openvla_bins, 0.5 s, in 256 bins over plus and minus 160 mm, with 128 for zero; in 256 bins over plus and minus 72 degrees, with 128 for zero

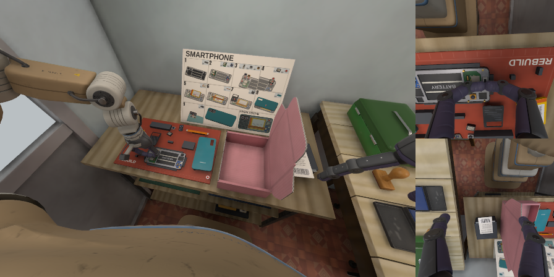R 290 83 266, 0 60 80, -97 -20 15, 126, tips 0 -74 146, 0 74 147. L -238 72 604, 1 59 81, -98 -17 13, 0, tips 0 7 128, 0 -6 129. Base. Camera 540, 0 -59 -80

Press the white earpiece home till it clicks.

129 128 128 128 128 128 255 128 128 128 128 128 128 129 131 132 128 128 128 0 128 125 126 128 133 125 128 128 128
